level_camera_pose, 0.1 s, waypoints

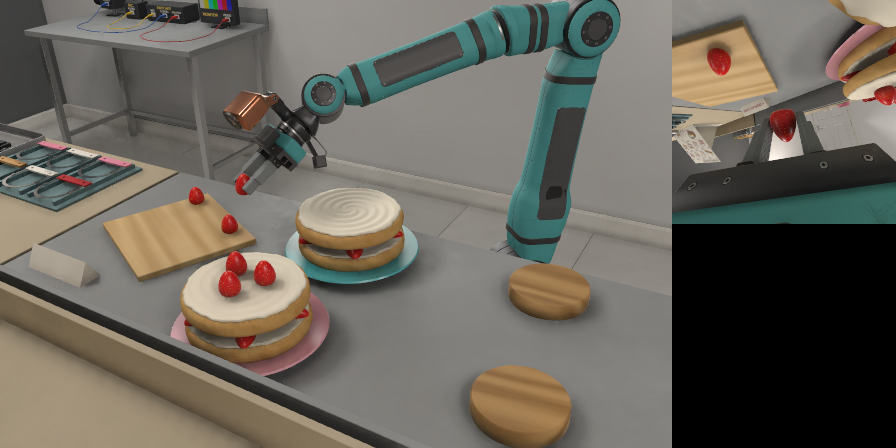R -202 543 1184, -70 58 -41, 51 1 -86, 34. Camera 699, -2 48 88, 100 5 0
R449636546430558459551501414034

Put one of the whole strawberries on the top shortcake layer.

R480633537429557459550500414032
